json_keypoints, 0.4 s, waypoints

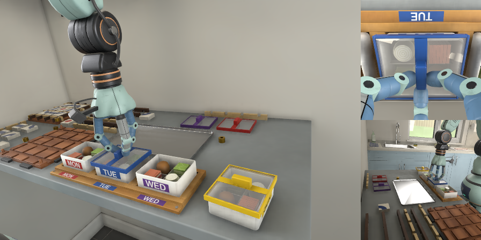R 299 68 921, 2 0 -100, 27 96 1, 10, tips 0 -14 145, 12 8 145, -10 6 144. Base. Camera 63 -368 1146, 66 67 -34, 68 -73 -11
{"arm": {"points": [295.9, 67.5, 1041.1, 294.6, 53.1, 921.0, 302.7, 82.3, 921.2], "thumb": [0.0, -13.6, 145.0], "index": [11.7, 7.9, 144.9], "middle": [-10.2, 5.9, 144.0]}, "base": [0.0, 0.0, 0.000]}

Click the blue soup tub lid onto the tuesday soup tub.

{"arm": {"points": [295.9, 67.0, 1045.4, 293.7, 50.0, 925.3, 303.4, 84.7, 925.6], "thumb": [0.0, -16.0, 143.9], "index": [13.8, 9.5, 143.9], "middle": [-12.9, 7.7, 143.8]}, "base": [-0.1, 0.0, 0.000]}
